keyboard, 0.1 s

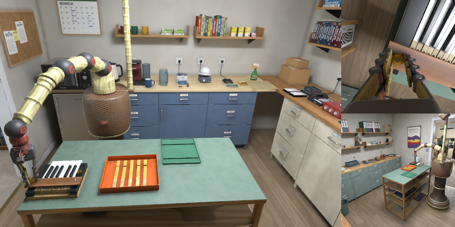R -662 762 845, 0 100 0, 88 -1 47, 22. Base. Camera 853, 1 42 91, 100 -2 0

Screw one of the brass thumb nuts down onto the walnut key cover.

> e7 z10
